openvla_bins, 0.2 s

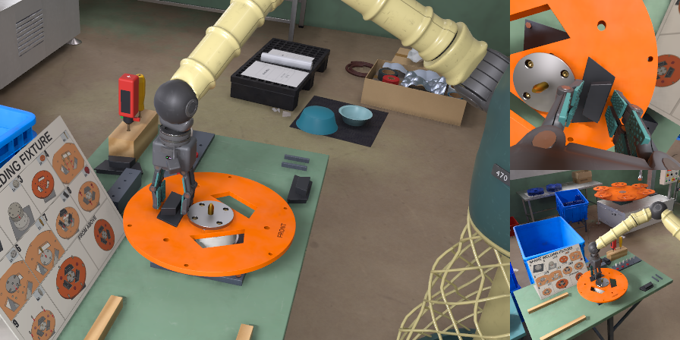R -176 63 1426, -9 86 51, -97 -18 14, 50. Base. Camera 911, 9 -86 -51

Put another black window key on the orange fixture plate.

128 126 127 128 128 128 113 128 128 128
